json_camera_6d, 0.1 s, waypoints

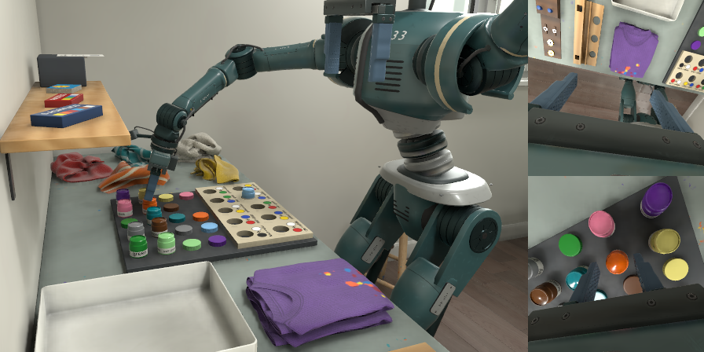R -302 42 1253, -32 92 24, -16 -30 94, 52. L 127 -153 679, -2 96 29, -36 -28 89, 110. Base. Camera 1213, 2 -96 -30
{"right": {"position": [-0.302, 0.042, 1.253], "rotation": [-0.932, -0.266, -0.245, -0.162, -0.299, 0.941], "gripper": 0.052}, "left": {"position": [0.127, -0.153, 0.679], "rotation": [-0.931, 0.087, -0.355, -0.365, -0.283, 0.887], "gripper": 0.110}, "base": [0.000, 0.000, 0.000]}

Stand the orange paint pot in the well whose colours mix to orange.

{"right": {"position": [-0.302, 0.061, 1.259], "rotation": [-0.932, -0.263, -0.249, -0.167, -0.296, 0.940], "gripper": 0.052}, "left": {"position": [0.127, -0.152, 0.679], "rotation": [-0.931, 0.087, -0.355, -0.365, -0.283, 0.887], "gripper": 0.110}, "base": [0.000, 0.000, 0.001]}
